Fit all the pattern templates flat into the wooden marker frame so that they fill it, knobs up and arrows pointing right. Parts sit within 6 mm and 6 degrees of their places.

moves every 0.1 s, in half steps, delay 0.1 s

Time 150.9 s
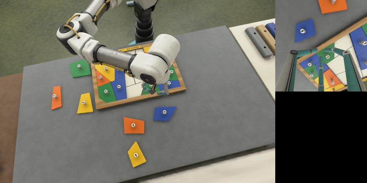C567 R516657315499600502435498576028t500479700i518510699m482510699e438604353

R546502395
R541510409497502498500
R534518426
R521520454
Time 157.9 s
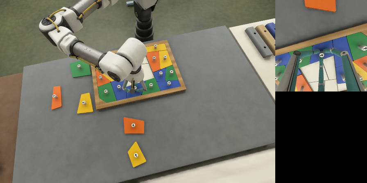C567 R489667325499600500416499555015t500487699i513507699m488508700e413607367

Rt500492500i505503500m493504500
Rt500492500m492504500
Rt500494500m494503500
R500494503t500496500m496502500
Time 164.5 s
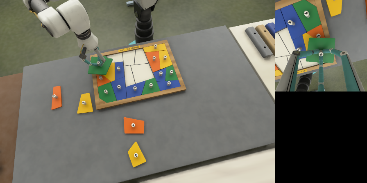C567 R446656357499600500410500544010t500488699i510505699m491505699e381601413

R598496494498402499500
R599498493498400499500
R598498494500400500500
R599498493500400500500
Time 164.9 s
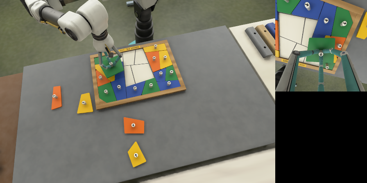C567 R462656355500600500401500486010t500488699i510505699m491505699e388602396

R599496493500402500500
R598496494498402499500
R598496494498402499500
R596498493500402500500
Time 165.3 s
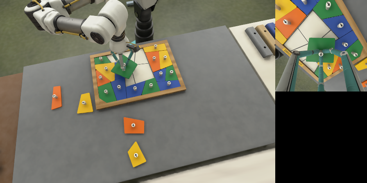C567 R479656354500600500425500434010t500488699i510505699m491505699e400605380

R591500494500408500500
R577506496500422500500
R558514498498442499500e540508465
R534524500498464499500e518502486
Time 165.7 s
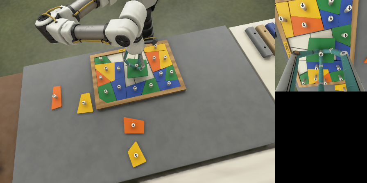C567 R494657352500600500468500405010t500488699i510505699m491505699e411607368

R517530500
R505526504
R500518503
R500508503500500500500
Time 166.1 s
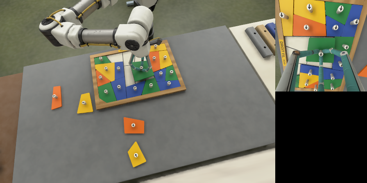C567 R497662352500600499479499402010t500488699i510505699m491505699e412608368

hold
R500498503
hold
hold
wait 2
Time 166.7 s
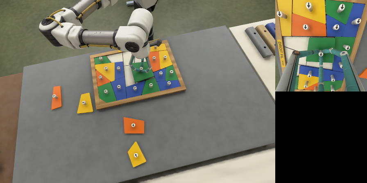C567 R497663352500600499479499402010t500488699i510505699m491505699e412608368

R499496504
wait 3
R502500504499500502500
R503504507498500503500
R503510507
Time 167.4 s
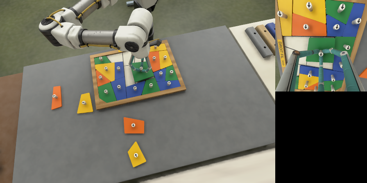C567 R497663352500600499479499402010t500488699i510505699m491505699e412608368

R501512506
R500512503
R502508501
R506504499
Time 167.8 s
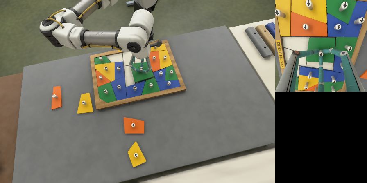C567 R497665352498600499479498402010t500488699i510505699m491505699e412608368

R508502499
R510500500
R507498500t500503499i495497498m505496498
R504498501t500501500i498499500m502499500
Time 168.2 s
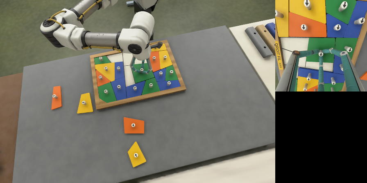C567 R498666352499600499479498402010t500488699i510505699m491505699e413609367

Rt500499500i501500500m499500500
Rt500499500i501501500m499501500
Rt500498500i502501500m498501500
Rt500498500i502502500m498502500
Rt500494500i505503500m494504500
Rt500495500i505503500m494504500
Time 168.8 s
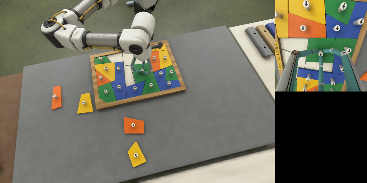C567 R498666351499600499479498402016t500484699i513507699m488507699e413609367

hold
R502494504
R502478504i501501500
R503460502
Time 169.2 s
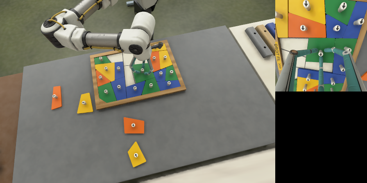C567 R498666351499600499479498402027t500480699i517510699m483510699e414609366

R510448497500502500500
R521450488500508500500
R550466472500516500500
R577482455500526500500
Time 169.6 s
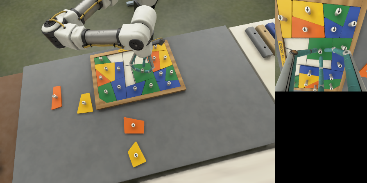C567 R500659350499600499477499403028t500480699i518510699m483510699e418608363

R603494439500536500500
R618498430500542500500e617504441
R625498423498544499500e622500448
R628498422497546500500e624496454
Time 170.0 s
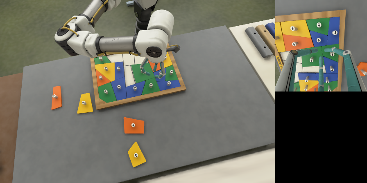C567 R517658339498600500457499410028t500480699i518510699m483510699e437609353

R627498424498546499500e623488463
R627498424497546498500e624476472
R626498421497544498500e626474480
R626496421497544498500
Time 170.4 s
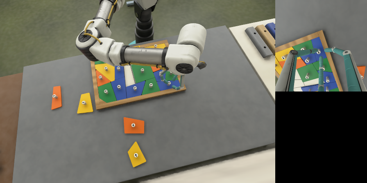C567 R539658326498600501435500424028t500480699i518510699m483510699e460606347

R626498421497546498500
R626498421497546498500
R626498421497546498500
R621496425496544499500
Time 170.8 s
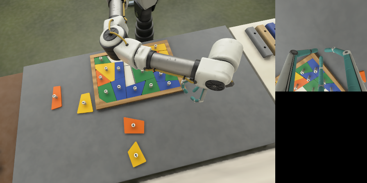C567 R561658312499600501417500444028t500480699i518510699m483510699e485602347

R608498433496538499500
R593498444496532499500
R571496457497524498500
R548496471497518498500
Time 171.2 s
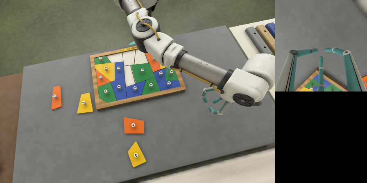C567 R579658300499600502407500464028t500480699i518510699m483510699e513598356

R526498484
R510498493496506499500
R502498501
hold
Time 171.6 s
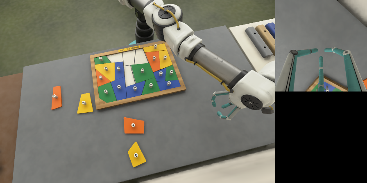C567 R584658297500600501404500470028t500480699i518510699m483510699e523595361

hold
hold
B500498500
B499491500
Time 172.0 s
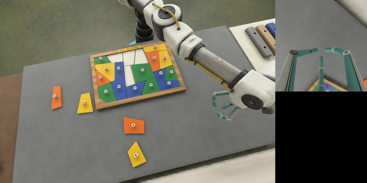C567 R584658296500600500404500471028t500480699i518510699m483510699e522596360

B497481500
B495469500
B494459499
B493451499
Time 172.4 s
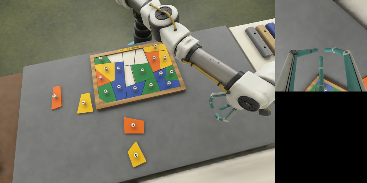C567 R577657293499600500404499471028t500480699i518510699m483510699e511596355

B492445499
B490439500
B490434499
B489430499
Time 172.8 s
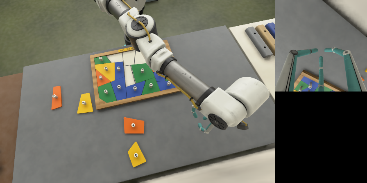C567 R555658281499600500404500471028t500480699i518510699m483510699e489596343

B489428499
B489428499
B489429499
R498498506 B489431499
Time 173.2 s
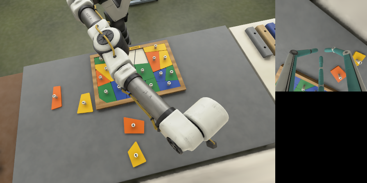C567 R528658267500600500404500471028t500480699i518510699m483510699e462596330

B490435499
B491441499
B492447499
B493455500
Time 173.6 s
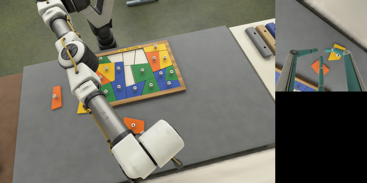C567 R504658255500600501404500471028t500480699i518510699m483510699e441595319

B495464500
B496473500
B498483499
R500496510
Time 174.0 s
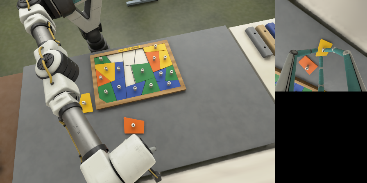C567 R492658249500600500404500471028t500480699i518510699m483510699e430595314

hold
R500498510
hold
hold
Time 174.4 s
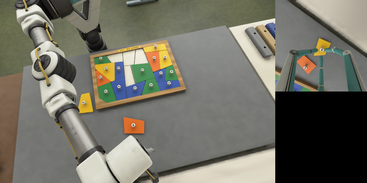C567 R492658249499600500404499471028t500480699i518510699m483510699e429595313

hold
hold
hold
hold
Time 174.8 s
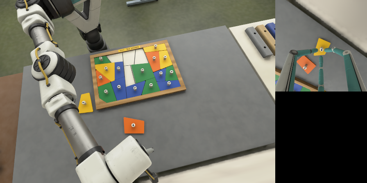C567 R491658248500600500404500472028t500480699i518510699m483510699e428596313

R496500505
R496512505
R498528503498500499500
R498540503
R498544503
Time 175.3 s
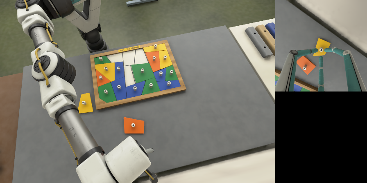C567 R491661248500600500404500472028t500480699i518510699m483510699e427598312

R498540506
R498534506t500501500i499499500m502499500
R498522506t500507500i494496500m504498500
Rt500509500i492495500
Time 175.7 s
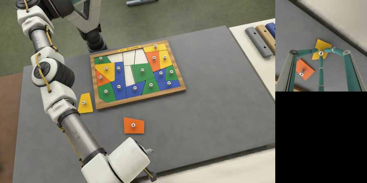C567 R491668248500600500404500472026t500480699i517510699m483510699e425602310

Rt500504500i497498500m504498500
R498498506t500503500i497498500m504498500
R498494506t500499500m504498500
R498488506t500503499i495497498m504498498
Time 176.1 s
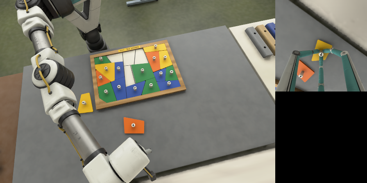C567 R491669248500600500404500472013t500487699i512506699m489507699e425602310

R498474506t500504499i495497498m503498498
R498460506
R498454506m503498499
R498454506i496497499m504498499
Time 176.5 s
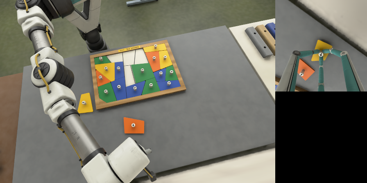C567 R491665248500600500404500472011t500488699i510506699m489506699e426600311

R498466506
R498478506i495497499
R498488506i495497498
Rt500504499
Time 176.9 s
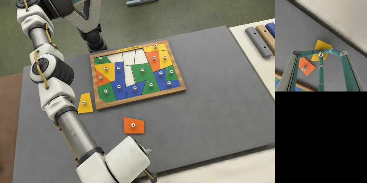C567 R491660248500600500404500472011t500488699i510506699m490506699e427597312

hold
Rm504497498
Ri495496498m505497498
R497496508
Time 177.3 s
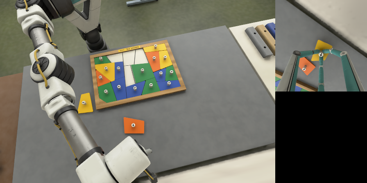C567 R491660248500600500404500472011t500489699i510506699m490506699e427597312

R495490516500498500500i494496498
R492484529500494500500
R487480552500486500500t500505498
R482478576500478500500
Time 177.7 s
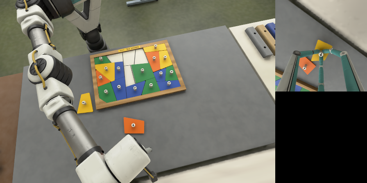C567 R490658250500600500405500470010t500488699i510506699m490506699e421598308

R476482601500472500500
R471488622501466498500m506497498
R466496639503460500500
R465498647502458501500
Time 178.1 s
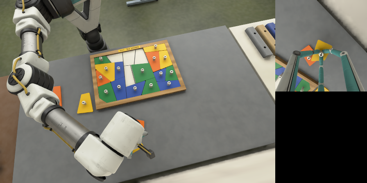C567 R486656267501600499411500454010t500489699i510506699m490507699e403601302

R465498650503456502500
R467496651503458502500e450510491
R466498649504458501500e457496494
R466498649502458501500i493495497m505497498
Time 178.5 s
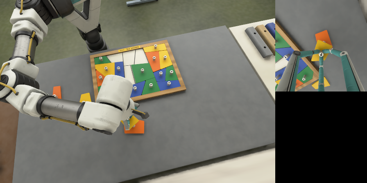C567 R480656292501600499425499433010t500489699i510506699m490507699e393603300

R466498649502456501500
R467498651503456502500
R468498650503456502500e496500499
R466498649503458502500e502480501
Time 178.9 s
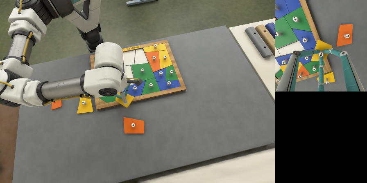C567 R475656316501600499445499417010t500489699i510506699m490506699e390602300

R466498649502458501500e510476503
R466496649502458501500e522484504
R466498649502456501500e534494505
R468498647502456501500e547496507
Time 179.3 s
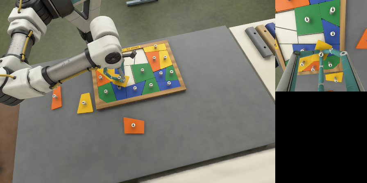C567 R469656341501600499467499406010t500489699i510506699m490506698e393598301

R468498647503458502500e557496509
R468498643503460502500e568494515
R472502628502464501500
R476510601502470501500
